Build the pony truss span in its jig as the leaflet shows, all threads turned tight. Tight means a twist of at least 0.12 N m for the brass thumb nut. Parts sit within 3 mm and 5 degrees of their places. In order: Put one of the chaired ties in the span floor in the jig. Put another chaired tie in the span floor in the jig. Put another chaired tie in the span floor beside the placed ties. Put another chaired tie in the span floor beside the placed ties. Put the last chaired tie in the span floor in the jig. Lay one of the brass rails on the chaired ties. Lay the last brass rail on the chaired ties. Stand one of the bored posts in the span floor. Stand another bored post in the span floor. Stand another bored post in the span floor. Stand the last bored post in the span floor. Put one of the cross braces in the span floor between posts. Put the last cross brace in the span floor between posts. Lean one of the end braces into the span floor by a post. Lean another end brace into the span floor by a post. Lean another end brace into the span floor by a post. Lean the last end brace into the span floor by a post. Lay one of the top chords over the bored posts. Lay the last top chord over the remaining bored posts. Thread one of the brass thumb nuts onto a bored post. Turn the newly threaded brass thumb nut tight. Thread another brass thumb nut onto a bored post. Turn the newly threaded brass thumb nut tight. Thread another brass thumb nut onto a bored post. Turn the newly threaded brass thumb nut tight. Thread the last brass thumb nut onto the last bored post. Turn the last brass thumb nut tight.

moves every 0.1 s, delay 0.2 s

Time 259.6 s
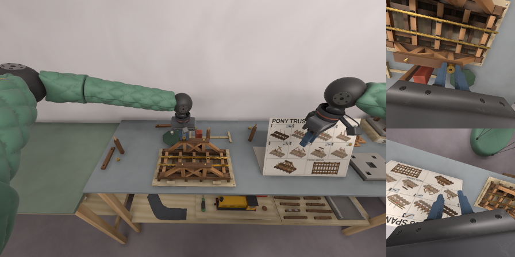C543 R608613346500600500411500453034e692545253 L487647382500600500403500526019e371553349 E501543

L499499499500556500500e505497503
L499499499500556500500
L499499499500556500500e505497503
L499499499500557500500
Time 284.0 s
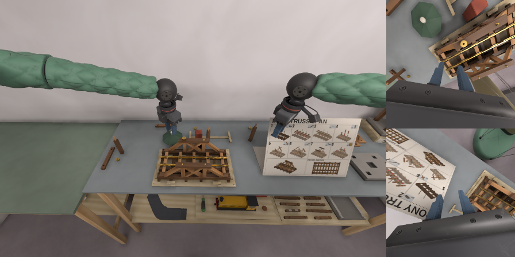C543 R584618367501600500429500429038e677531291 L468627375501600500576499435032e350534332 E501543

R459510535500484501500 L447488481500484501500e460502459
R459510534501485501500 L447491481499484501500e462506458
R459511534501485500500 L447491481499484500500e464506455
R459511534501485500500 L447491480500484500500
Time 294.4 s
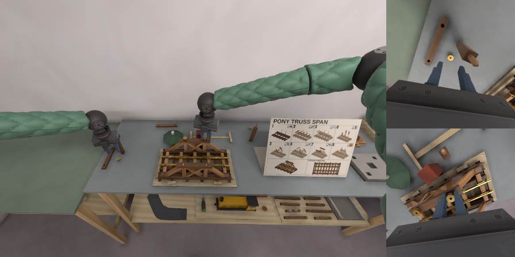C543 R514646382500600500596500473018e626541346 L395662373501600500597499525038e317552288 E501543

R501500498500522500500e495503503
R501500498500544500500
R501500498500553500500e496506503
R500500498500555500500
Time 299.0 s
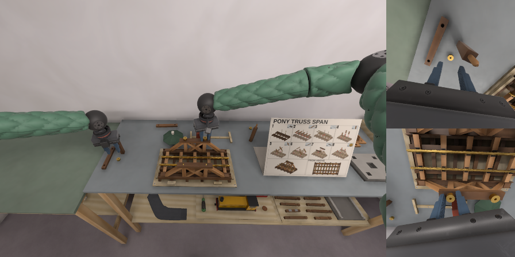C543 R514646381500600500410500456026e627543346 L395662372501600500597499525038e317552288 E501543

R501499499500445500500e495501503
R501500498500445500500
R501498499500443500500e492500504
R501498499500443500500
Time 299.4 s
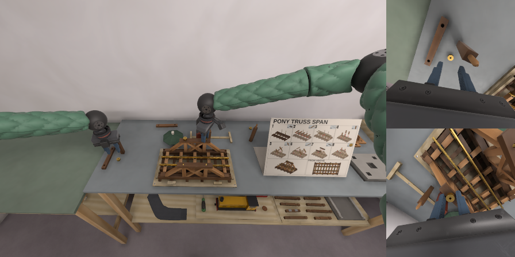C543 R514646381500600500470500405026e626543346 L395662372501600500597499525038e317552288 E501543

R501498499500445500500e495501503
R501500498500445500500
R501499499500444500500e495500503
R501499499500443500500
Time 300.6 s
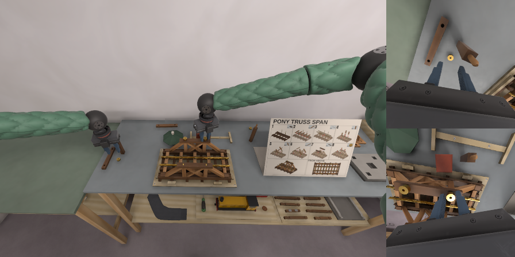C543 R514647381500600500583500556026e626541346 L395662372501600500597499525038e317552288 E501543

R501499498500466501500
R501499499500486500500
hold
R500498499500500500474
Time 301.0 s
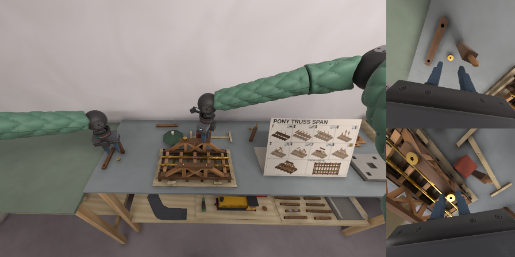C543 R514646381500600500546500589026e626540346 L395662372501600500597499525038e317552288 E501543

hold
R501499498
hold
R501500498500504500500
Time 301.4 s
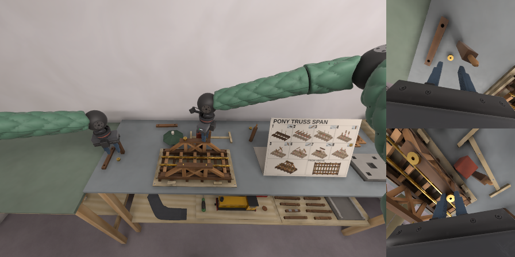C543 R514646381500600500545500589018e626540346 L395662372501600500597499525038e317552288 E501543

R501499498500523500500
R501499498500544500500e495504503
R501499498500555500500
R501499498501557500500e495504503
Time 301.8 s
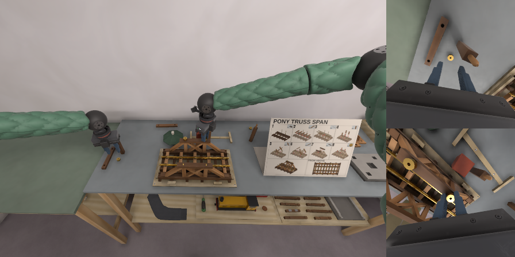C543 R514646381500600500570500571017e626541346 L395662372501600500597499525038e317552288 E501543

R501499498501556500500
R501499498500556500500e496505503
R501499498500557500500
R500499498500558500500e496503503
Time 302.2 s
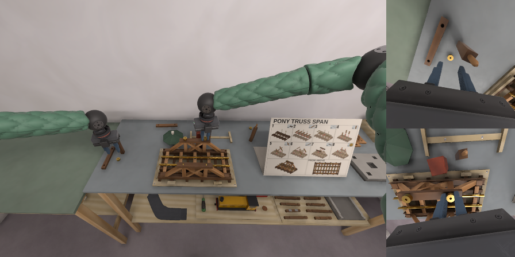C543 R514646381500600500600500497017e626541346 L395662372501600500597499525038e317552288 E501543

R500499498500557500500
R500499498500557500500e496506503
R500499498500557500500
R500499498500556500500e496506503
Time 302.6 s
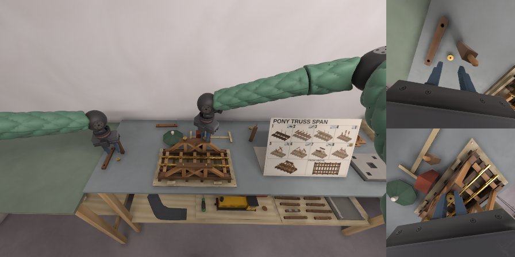C543 R514646381501600500565500424017e626542346 L395662372501600500597499525038e317552288 E501543

R500499498500557500500e495503503
R500499498500558500500
R500499498500557500500e498506502
R500499498501555500500
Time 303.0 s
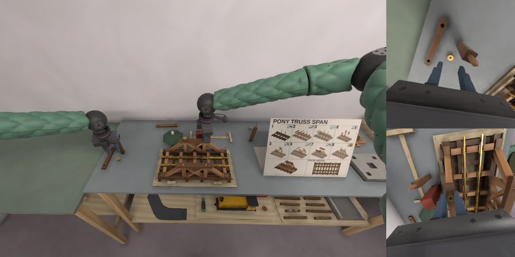C543 R514646381501600500488500401017e626542346 L395662372501600500597499525038e317552288 E501543

R500499498501556500500e496506503
R500499499500557501500
R500499499500556501500e497505502
R500499499501556501500
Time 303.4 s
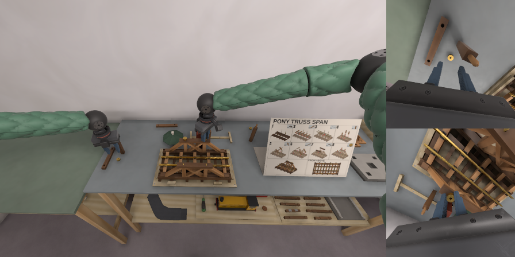C543 R514647381501600499420500440017e626544346 L395662372501600500597499525038e317553288 E501543

R500499499501556500500e498506502
R500499499500557500500e498506502
R501499499500558500500
R501499499501557500500e497505502
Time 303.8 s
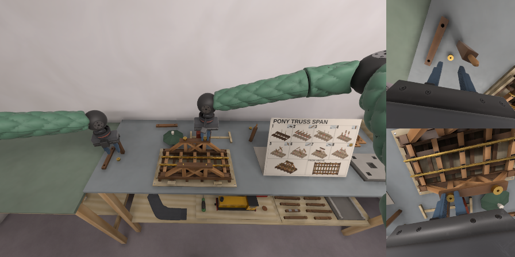C543 R514647381500600499402500517017e627544346 L395662373501600500597499525038e317553288 E501543

R501499499501557500500
R501499499500557500500e498506502
R501499499500556500500
R501499499500552500500e495505503
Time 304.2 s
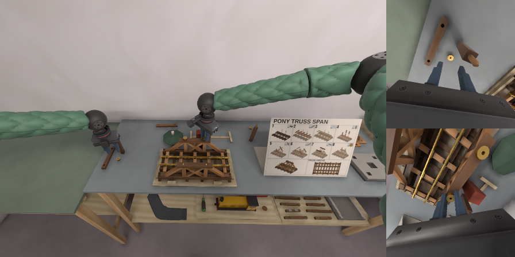C543 R514646381500600500446500584017e627545346 L395662372501600500597499525038e317552288 E501543

R501499499500533500500
hold
hold
R502499498
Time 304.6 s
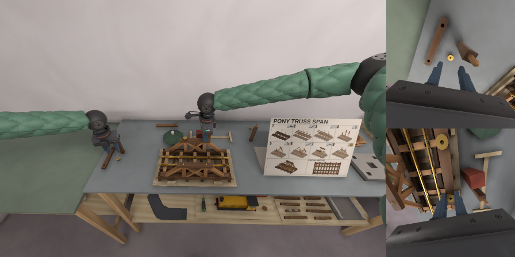C543 R514646381500600500493500600017e627545346 L395662372501600500597499525038e317552288 E501543

R502499498500500500510
R501499498500500500508
hold
R501498499
hold
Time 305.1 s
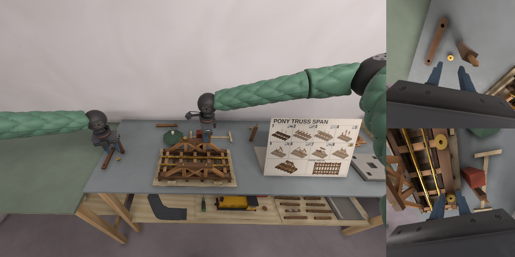C543 R514646381500600499493500600025e628546346 L395662372501600500597499525038e317552288 E501543

hold
hold
R501499499501477500500
R501499499500454500500e496501503
R501499498500444500500
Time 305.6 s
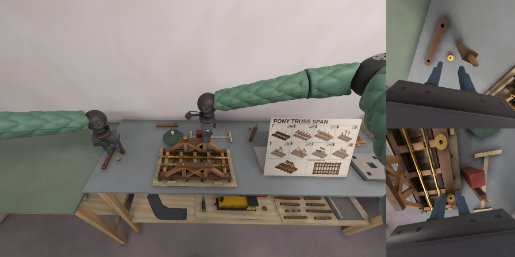C543 R514646381500600500482500598025e628546346 L395662373501600500597499525038e317552288 E501543

R501499499500444500500e495500503
R501500498500445500500
R501498499500444500500e495500503
R501498499500444500500
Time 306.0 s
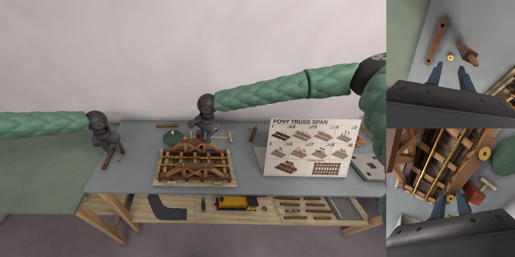C543 R514646381500600500416500554025e627545346 L395662372501600500597499525038e317552288 E501543

R501499499500445500500e495500503
R501499498500445500500
R501498499500444500500e495500503
R501498499500443500500
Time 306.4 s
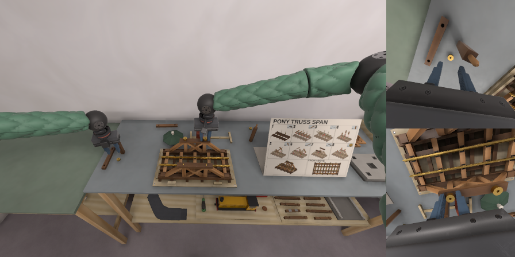C543 R514646381500600500403500476025e627544346 L395662372501600500597499525038e317552288 E501543

R501499499500444500500e495501503
R501499499500443500500
R501498499500444500500e495501503
R501499499500444500500
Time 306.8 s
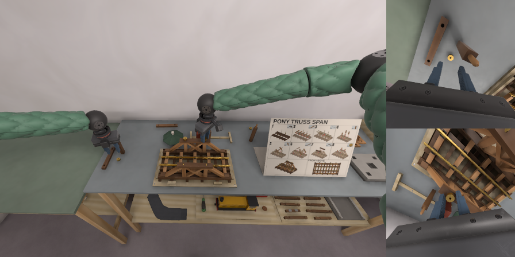C543 R514646381500600500452500412025e626543346 L395662372501600500597499525038e317552288 E501543

R501499499500445500500e492499504
R501499498500444500500
R501498499500444500500
R501499499500444500500e495501503
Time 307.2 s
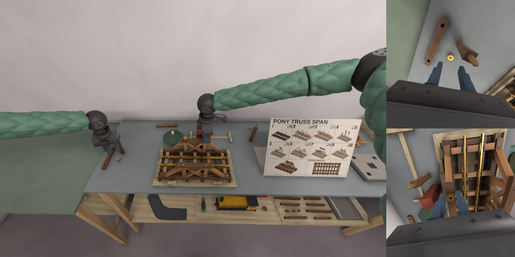C543 R514646381500600500531500405025e626542346 L395662372501600500597499525038e317552288 E501543

R501499499500443500500
R501498498501444500500
R501498498500443500500e495501503
R501499499500444500500
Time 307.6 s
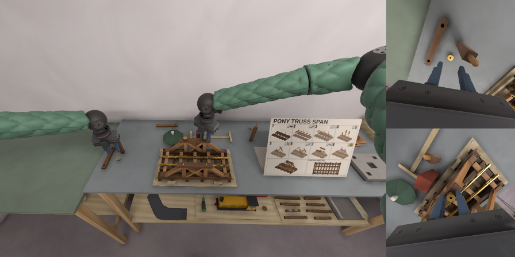C543 R514646381500600500591500458025e626542346 L395662372501600500597499525038e317552288 E501543

R501499500500444500500e495501503
R501499499500444500500
R501498499500444500500e495503503
R501498498500443501500
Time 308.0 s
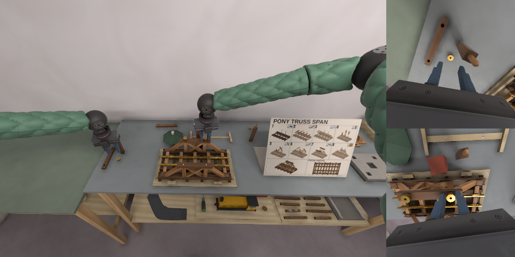C543 R514646381500600500593499537025e626541346 L395662372501600500597499525038e317552288 E501543

R501498498500447501500e497502502
R501499499500466500500
hold
R500499499500498500500
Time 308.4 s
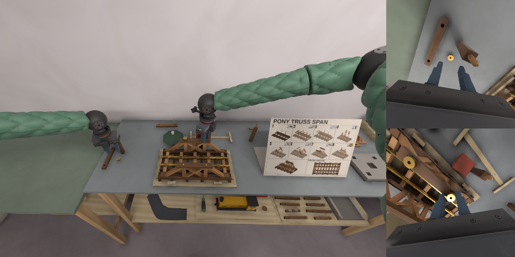C543 R514647381500600500547500588025e626540346 L395662372501600500597499525038e317552288 E501543

R501499498500500500474
hold
hold
hold
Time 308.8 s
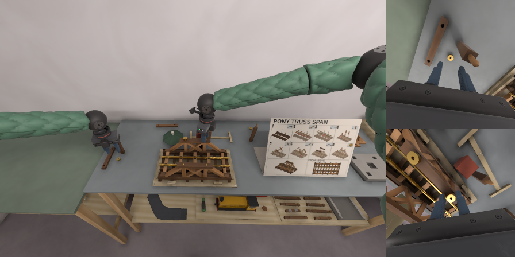C543 R514647381500600500546500589019e626541346 L395662372501600500597499525038e317552288 E501543

R501499499500504500500
R501499499500523500500
R501499499501543500500e495503503
R501499499501554500500
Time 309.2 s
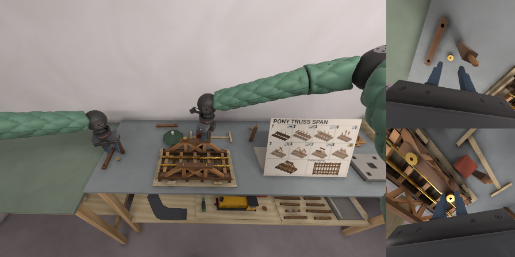C543 R514647381500600500557500582018e626541346 L395662372501600500597499525038e317552288 E501543

R501499499500555500500e496505503
R501499499500556500500
R501499499501557500500e495503503
R500499498501556500500
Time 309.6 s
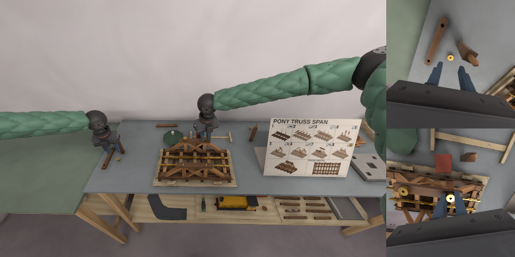C543 R514647381500600500599500516018e626542346 L395662373501600500597499525038e317553288 E501543

R500499498500555500500e496506503
R500499498500556500500
R500499498500556500500e496504503
R500499498500556500500
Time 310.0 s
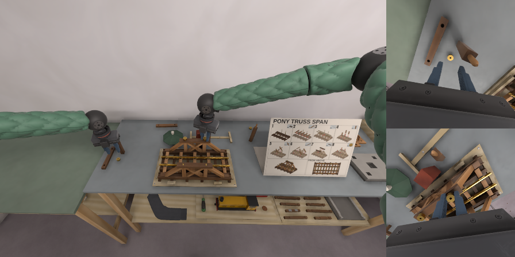C543 R514647381501600500579500439018e626542346 L395662372501600500597499525038e317553288 E501543

R500499498500555500500e495505503
R500499498500557501500
R501499499500556501500e497506502
R501499499500556500500
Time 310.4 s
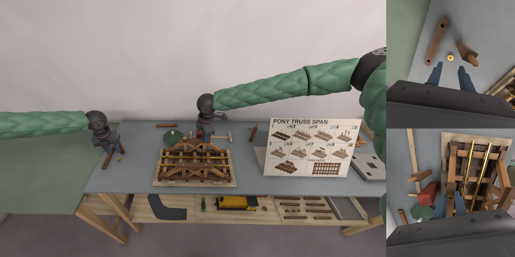C543 R514646381501600500509500400018e626542346 L395662372501600500597499525038e317552288 E501543

R501499499500556500500e496506503
R501499498500556500500
R501499498500557500500e495505503
R501499498500556500500
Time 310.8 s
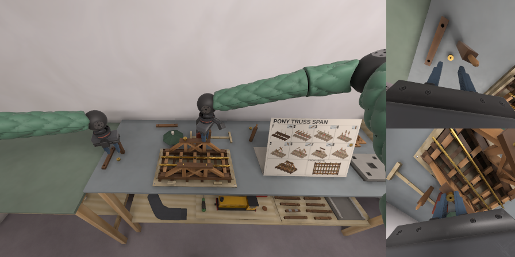C543 R514647381501600500434500425018e626544346 L395662372501600500597499525038e317552288 E501543

R501499498500556500500e497505502
R501499498500557500500
R501499498500556500500e495506503
R500499498501557500500
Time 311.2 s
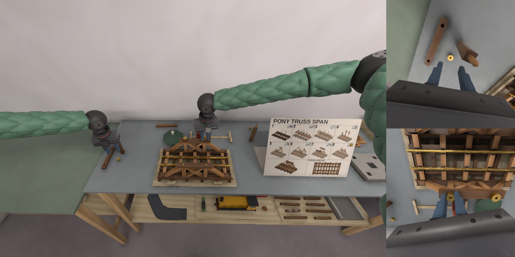C543 R514646381500600499400500497018e627544346 L395662372501600500597499525038e317552288 E501543

R500499498501556500500e495505503
R500499498500557500500
R500499498500556500500e498506502
R500499498500556501500
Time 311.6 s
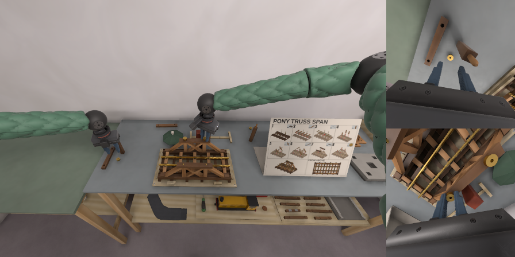C543 R514646381500600500430500571018e627545346 L395662372501600500597499525038e317552288 E501543

R500499498500553501510e497504502
R500498498500534500508
hold
R500498499
